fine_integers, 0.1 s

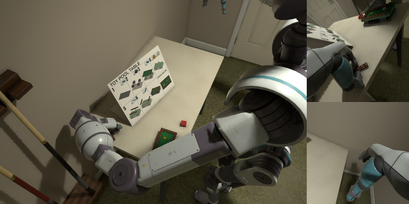R 604 -573 1112, 0 0 -100, 100 0 0, 119, tips 21 -14 152, 30 130 154, 6 130 155. L 633 373 742, 1 0 -100, 32 95 1, 11, tips 24 -36 133, 26 -81 135, 9 -55 92. Camera 47 690 1866, 39 -46 -80, -77 -64 0
60435,-57252,111186,-22203,-22203,-5,11900,2129,-1350,15193,2994,12960,15360,575,13027,15451,63320,37309,74226,5061,30901,74,1079,2414,-3640,13347,2609,-8060,13532,869,-5458,9242

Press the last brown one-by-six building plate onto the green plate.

60407,-57260,111201,-22197,-22209,-8,11900,2125,-1344,15195,2996,12954,15362,572,13023,15453,63399,37376,74626,5058,30893,72,476,2414,-4139,13347,2609,-7560,13532,869,-5469,9205
